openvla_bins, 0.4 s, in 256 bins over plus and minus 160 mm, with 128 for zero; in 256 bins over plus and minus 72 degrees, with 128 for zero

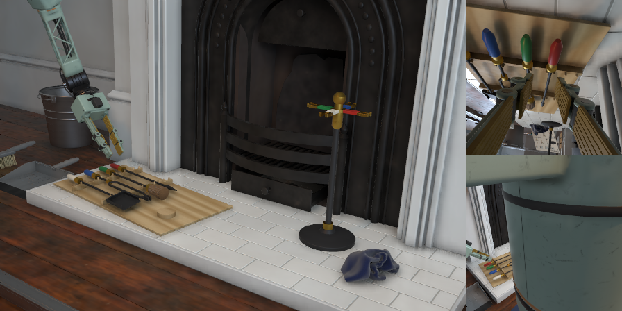R -460 -22 2168, 50 83 -26, 68 -19 70, 42. Base. Camera 794, 3 -95 -30

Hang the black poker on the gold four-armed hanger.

137 164 142 128 127 128 60 128 128 128
